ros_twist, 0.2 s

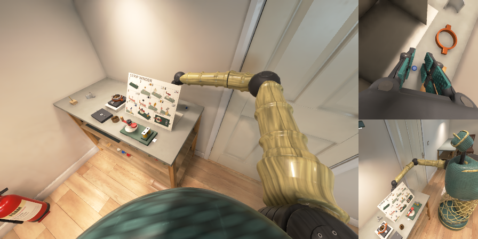R 934 -54 65, 22 53 -82, 92 -38 0, 25. Base. Camera 130 -17 635, 69 -14 -71, -20 -98 0

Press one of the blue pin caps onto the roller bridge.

twist: {linear: {x: -0.001, y: -0.001, z: -0.006}, angular: {x: 0.00, y: 0.00, z: 0.00}}
gripper: {position: 0.025}
cmd_vel: {linear: {x: 0.000, y: 0.000}, angular: {z: 0.00}}
